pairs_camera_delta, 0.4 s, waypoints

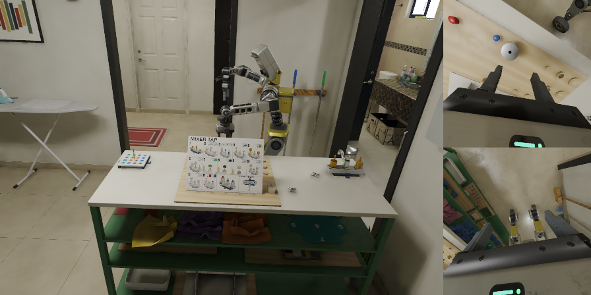R 37 -414 2350, -3 90 44, 24 -42 88, 110. L 19 -34 1847, -3 90 44, 97 -7 21, 61. Base. Camera 927, 3 -90 -44

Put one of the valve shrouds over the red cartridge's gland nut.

R: position x=+1 y=+0 z=-1 rotation rx=+0.1 ry=+0.0 rz=+0.1 | L: position x=+3 y=+0 z=-2 rotation rx=+0.5 ry=-0.5 rz=+0.0 | base forward=+13 left=+0 turn_left=-1.8
